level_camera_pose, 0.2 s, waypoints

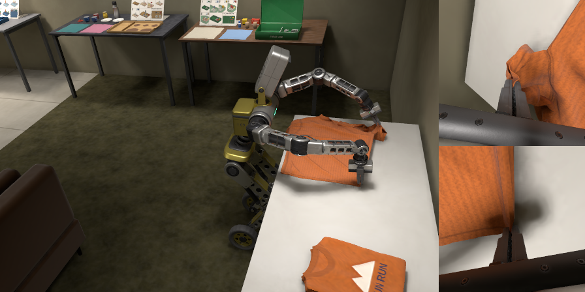R 601 1318 1496, 10 99 -3, 95 -10 -30, 3. L 826 1261 1932, 53 84 -10, -82 54 16, 2. Base. Camera 2133, -5 57 82, 100 9 0
R650829624510599497595490470003 L707815733553584490418554516002 B500500500

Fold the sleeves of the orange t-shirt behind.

R650830624509600498595491470001 L717819743568573491428569510001
